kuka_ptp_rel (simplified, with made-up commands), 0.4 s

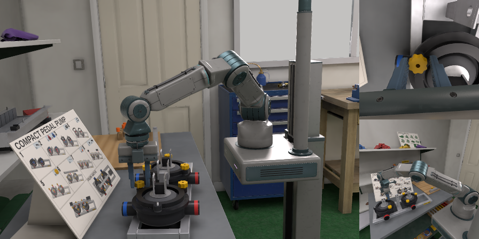R joints -66 56 -44 66 38 71 112, 526 448 975, 0 0 -100, -100 -2 0, 33. Torso joints 545. Base. Camera 465 1494 1399, -6 -97 -22, -100 7 -4

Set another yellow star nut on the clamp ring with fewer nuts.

PTP_REL {A1 3.92, A2 -2.53, A3 8.84, A4 -0.08, A5 -7.73, A6 -2.43, A7 -43.65}
GRIP(33.0)
